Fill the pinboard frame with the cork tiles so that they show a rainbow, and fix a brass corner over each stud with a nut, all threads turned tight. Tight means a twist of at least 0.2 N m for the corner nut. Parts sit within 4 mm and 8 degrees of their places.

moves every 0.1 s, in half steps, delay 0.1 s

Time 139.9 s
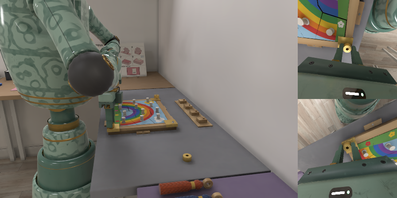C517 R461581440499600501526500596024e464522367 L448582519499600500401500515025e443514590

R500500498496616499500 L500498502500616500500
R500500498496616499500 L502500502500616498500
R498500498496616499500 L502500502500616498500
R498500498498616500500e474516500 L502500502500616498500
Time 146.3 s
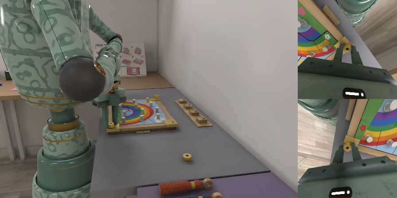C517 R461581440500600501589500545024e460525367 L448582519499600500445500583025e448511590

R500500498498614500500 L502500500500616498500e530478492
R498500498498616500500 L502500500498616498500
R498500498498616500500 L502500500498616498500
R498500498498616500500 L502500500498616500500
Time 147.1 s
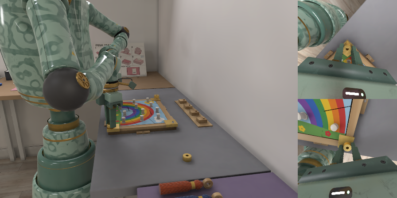C517 R462581440499600500537500407024e450530368 L448582519500600500588500547025e459502586

R498500500498592500500 L500500498498592500500
R498500500498568500500e477514507 L500500498498568500500
R498500500498538500500 L500500498500538500500
hold
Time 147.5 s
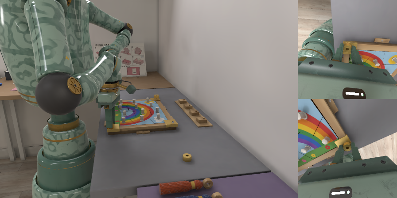C517 R462581440499600501482500402024e447532369 L448582519500600500600500493024e463499585

hold
hold
R498500502500476500510 L498500498500476500510
R498500502500450500500 L498500498500450500500
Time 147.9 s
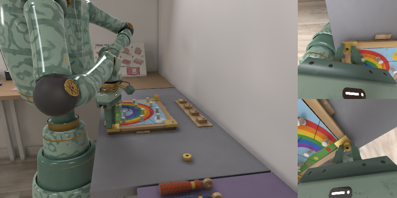C517 R462581440499600500477500403024e446532369 L448582519500600500599500488024e463499584

R498500500500422500500 L500500498500422500500
R500500498500400500500 L500500500500400500500
R500500500502388502500 L500500500500390500500
R500500500502388502500 L500500500500388500500
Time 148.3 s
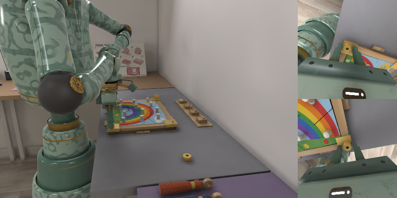C517 R462581440500600500536500407034e451530368 L448582519500600500589500546034e458503587

R500500498502388500500 L500500500502388500500
R500498500502388500500 L500500500502388500500
R500498500502388500500 L500498500500388500500
R500500500502388502500 L500498500500388500500
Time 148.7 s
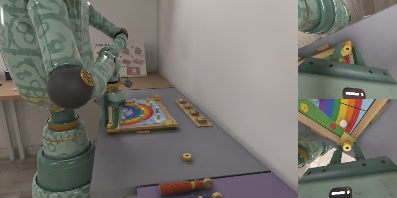C517 R462581440499600500588501452034e455528368 L448582519500600500538500592034e454506588

R498500500500388500500 L498500500500388500500
R498500500502388500500 L498500500502388500500
R500500500502386500500 L498500500502390500500
R500498500502386502500 L500500500502392500500
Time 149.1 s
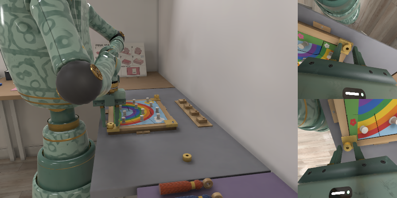C517 R461581440499600500592500540034e461524367 L448582519500600500451500587034e448511590

R500498500502388502500 L500500500500410500500
R500500500502388500500 L500500500500438500466
R500500498502388500500 L500500500500486500500
R500500498502388500500 L500500500500532500500
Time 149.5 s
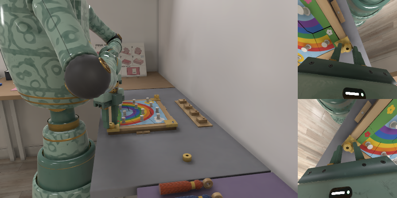C517 R461581440499600500534500594034e466521368 L448582519500600500412500548025e445513590

R500498500502388500500 L500500500500570500500
R500498500502388500500 L500500500500592498500
R500500500502388502500 L500500500498604498500
R500500500502388502500e514490504 L500500500498606500500
